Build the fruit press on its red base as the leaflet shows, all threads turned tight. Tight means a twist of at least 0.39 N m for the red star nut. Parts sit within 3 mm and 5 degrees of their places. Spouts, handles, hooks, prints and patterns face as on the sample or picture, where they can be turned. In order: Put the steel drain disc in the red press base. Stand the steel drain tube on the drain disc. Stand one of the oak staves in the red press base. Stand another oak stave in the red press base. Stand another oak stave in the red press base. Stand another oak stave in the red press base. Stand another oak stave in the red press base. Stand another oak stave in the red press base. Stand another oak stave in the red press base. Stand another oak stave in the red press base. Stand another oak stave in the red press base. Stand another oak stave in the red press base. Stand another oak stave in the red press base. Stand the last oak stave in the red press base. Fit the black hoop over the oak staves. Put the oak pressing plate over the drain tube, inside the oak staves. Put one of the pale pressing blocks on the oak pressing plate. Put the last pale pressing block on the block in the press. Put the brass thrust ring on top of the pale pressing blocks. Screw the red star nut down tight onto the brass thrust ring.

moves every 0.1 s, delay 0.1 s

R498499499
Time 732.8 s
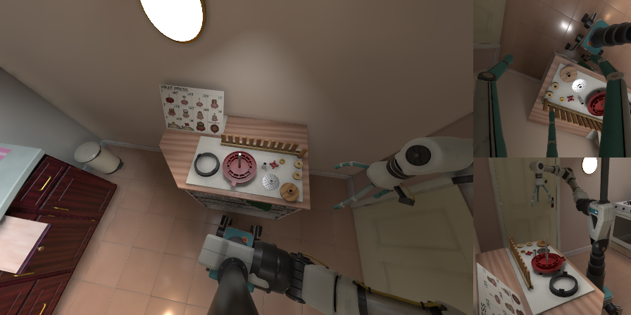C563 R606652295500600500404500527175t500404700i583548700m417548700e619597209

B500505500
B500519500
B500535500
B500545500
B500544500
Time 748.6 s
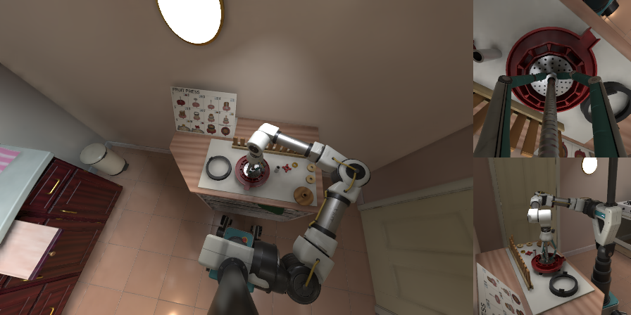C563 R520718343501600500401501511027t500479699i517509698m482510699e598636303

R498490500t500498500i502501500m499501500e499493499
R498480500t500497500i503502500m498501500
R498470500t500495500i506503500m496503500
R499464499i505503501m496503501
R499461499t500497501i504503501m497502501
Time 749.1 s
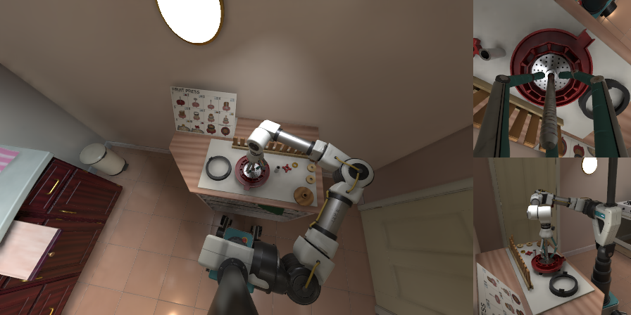C563 R519709343501600500401501511038t500474699i522512699m478512699e597630301

R499460499
R498460499m499501500
R498460499
R498460499
R499460499
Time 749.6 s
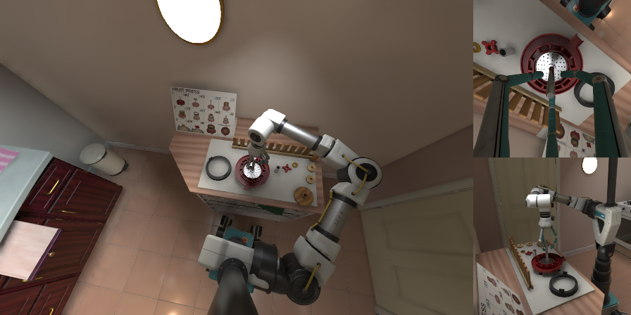C563 R519693343501600500401501511042t500473700i524514699m476514699e596623299

R498460500
R501462500499499499500t500501500
R512471500500497499500i499500500m501499500
R526483501500495500500
R541505501500493500500
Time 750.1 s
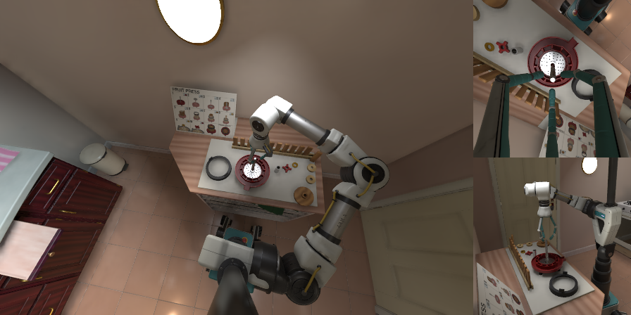C563 R523679343501600500400501508041t500473700i523514699m477513699e597617296

R549523502500491500500
R552537502500490500500
R551542503500490500500e536526478
R549544502500491500500
R546544501500491500500
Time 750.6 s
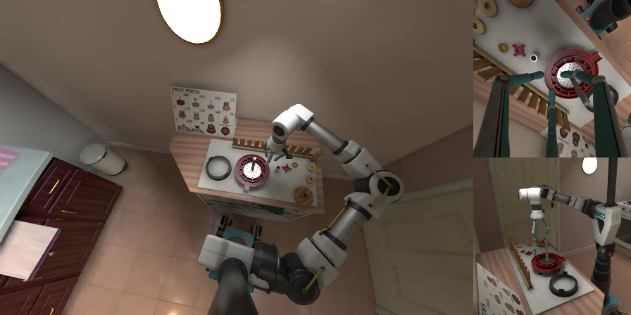C563 R545693345500600500400500494040t500473700i523514699m477513699e612628288

R539544501500492500500
R530540501500493500500
R518532500
R508523499
R501512500
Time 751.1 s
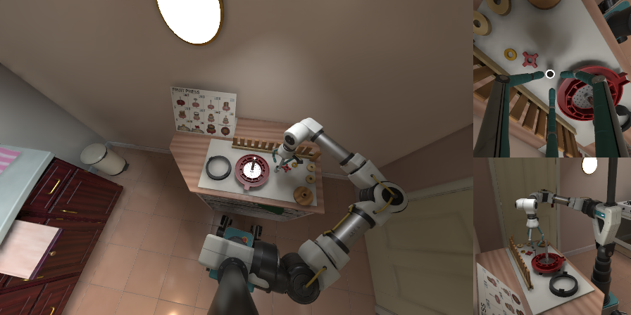C563 R557710346500600499401500485040t500473700i523514699m477513699e619637283

R499505499
hold
hold
hold
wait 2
R500507500
